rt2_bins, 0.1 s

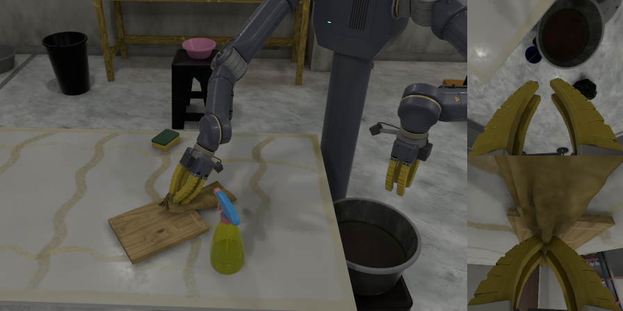R 849 -103 51, 59 -13 -80, 28 96 5, 2. L 550 420 188, 0 0 -100, -100 0 0, 21. Camera 1504 650 902, -63 -52 -57, -64 77 0

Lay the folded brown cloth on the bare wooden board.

0 137 125 126 127 125 128 253 128 128 128 128 128 128 210
